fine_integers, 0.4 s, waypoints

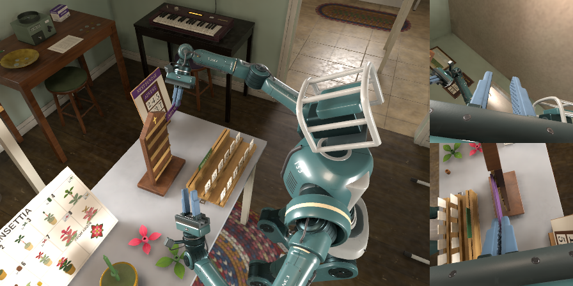R 633 -208 1053, 8 57 -82, 99 -14 0, 3. L 431 222 1086, 24 -58 78, -82 30 48, 30. Base. Camera 212 730 1893, 18 -66 -73, -97 -26 0
63299,-20785,105278,-20076,-17482,-6353,325,43078,22227,108573,7021,-1063,10530,3004,0,0,0

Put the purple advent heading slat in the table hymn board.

63659,-18912,105295,-20076,-17478,-6372,403,43071,22239,108574,7022,-1066,10531,3004,2,-1,0
